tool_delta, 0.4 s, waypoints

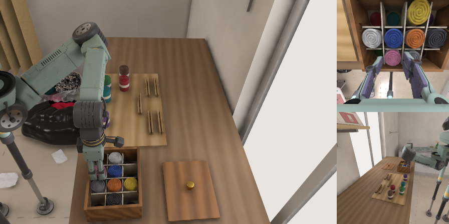R -158 790 500, 0 100 0, 11 0 -99, 50. Base. Camera 887, 6 72 69, 100 -8 0

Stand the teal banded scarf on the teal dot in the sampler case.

R500491481500500500510
